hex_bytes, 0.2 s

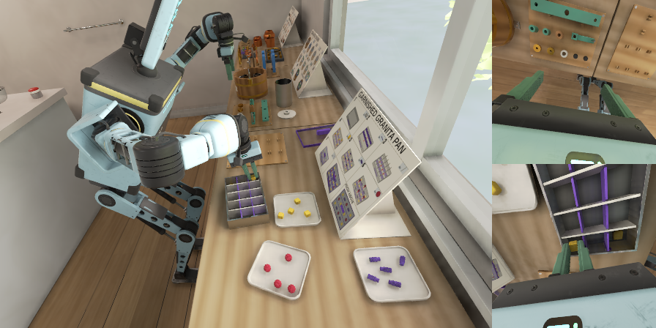R -56 607 729, 16 99 2, -98 16 -11, 16. L -121 402 1239, 1 100 0, -4 0 -100, 110. Base. Camera 659, -8 60 79, 99 13 0

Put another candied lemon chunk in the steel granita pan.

8047FF8316F17F6802E1E800800800800800800000800800800
